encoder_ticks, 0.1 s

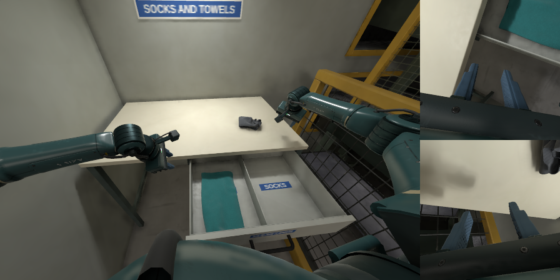R joints 81 58 -86 59 -117 63 -113, 611 -565 914, 39 -36 -85, 82 55 14, 59. L joints 86 33 -95 109 -116 61 -11, 489 32 914, 38 -31 -87, -92 0 -40, 38. Torso joints 374. Base. Head -15 40. Camera 111 -22 1311, 74 -20 -64, -26 -97 0
2969,2702,1067,2722,721,2760,763,59,3026,2425,965,3288,733,2744,1919,38,374,0,0,2048,1877,2504

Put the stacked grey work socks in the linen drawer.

2969,2703,1067,2723,720,2760,765,58,3026,2425,965,3288,733,2744,1919,38,374,2,-4,2114,1878,2504
